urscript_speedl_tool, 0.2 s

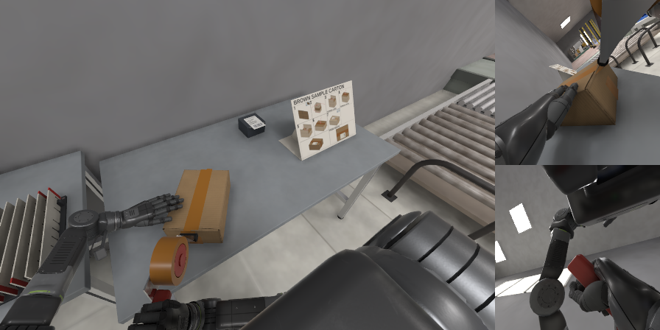R -246 485 19, -94 -34 -9, 35 -92 -19, 0, tips 27 52 114, 21 44 91, 6 33 76, -8 26 73, -20 24 70. L -304 653 338, 37 90 23, -78 44 -45, 29, tips 56 -103 74, 27 -143 97, 4 -153 102, -18 -145 98, -40 -123 85. Base. Head -32 46. Camera 701, 0 72 69, 100 0 0

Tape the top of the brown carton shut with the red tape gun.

speedl(in_tool([-0.003, 0.000, 0.004, 0.00, 0.00, 0.00]), a=5) # right
rq_move(255) # right
set_thumb([0.000, 0.000, 0.000]) # right
set_index([0.000, 0.000, 0.000]) # right
set_middle([0.000, 0.000, 0.000]) # right
set_ring([0.000, 0.000, 0.000]) # right
set_little([0.000, 0.000, 0.000]) # right
speedl(in_tool([0.000, 0.000, 0.000, 0.00, 0.00, 0.00]), a=5) # left
rq_move(216) # left
set_thumb([0.000, 0.000, 0.000]) # left
set_index([0.000, 0.001, 0.006]) # left
set_middle([0.000, 0.000, 0.000]) # left
set_ring([0.000, 0.000, 0.000]) # left
set_little([0.000, 0.000, 0.000]) # left
set_base([0.000, 0.000, 0.00])
set_head([0.00, 0.00])
